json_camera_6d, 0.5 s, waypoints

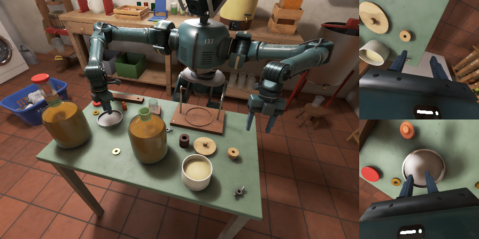R -360 -47 883, -2 72 69, 77 46 -45, 30. L 292 32 657, -6 86 50, 99 13 -11, 60. Base. Camera 1400, 2 -72 -69
{"right": {"position": [-0.360, -0.047, 0.883], "rotation": [0.641, -0.521, 0.563, 0.767, 0.456, -0.451], "gripper": 0.030}, "left": {"position": [0.292, 0.032, 0.657], "rotation": [0.162, -0.486, 0.859, 0.985, 0.129, -0.113], "gripper": 0.060}, "base": [0.000, 0.000, 0.000]}

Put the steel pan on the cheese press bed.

{"right": {"position": [-0.401, -0.075, 0.893], "rotation": [0.642, -0.522, 0.561, 0.766, 0.458, -0.451], "gripper": 0.030}, "left": {"position": [0.292, 0.032, 0.657], "rotation": [0.162, -0.486, 0.859, 0.985, 0.128, -0.113], "gripper": 0.060}, "base": [0.000, 0.000, 0.000]}
